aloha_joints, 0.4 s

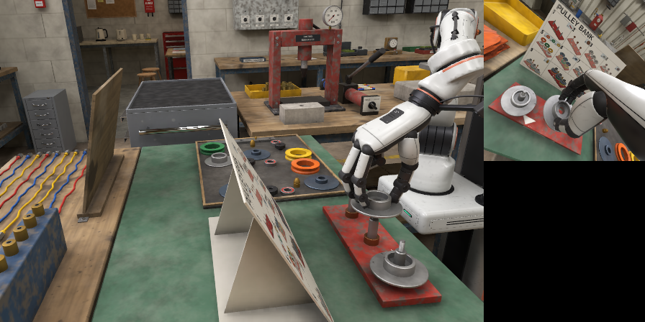R joints -56 10 92 -56 73 50, 481 437 135, 0 -1 -100, 100 -4 0, 46, tips 22 34 176, 34 100 178, 8 102 178, -14 61 80, -31 59 72. Torso joints 347. Base. Camera 854 1090 501, -12 -92 -37, -99 14 -3
[-0.974, 0.171, 1.600, -0.977, 1.275, 0.873, 0.34, 0.022, 0.034, 0.176, 0.034, 0.100, 0.178, 0.008, 0.102, 0.178, -0.014, 0.061, 0.080, -0.031, 0.059, 0.072, 0.347, 0.000, 0.000, 0.000]

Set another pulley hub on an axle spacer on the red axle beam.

[-0.973, 0.182, 1.642, -0.977, 1.222, 0.926, 0.23, 0.024, 0.061, 0.169, 0.032, 0.088, 0.175, 0.009, 0.087, 0.173, -0.015, 0.061, 0.080, -0.030, 0.059, 0.073, 0.348, 0.000, 0.000, 0.000]
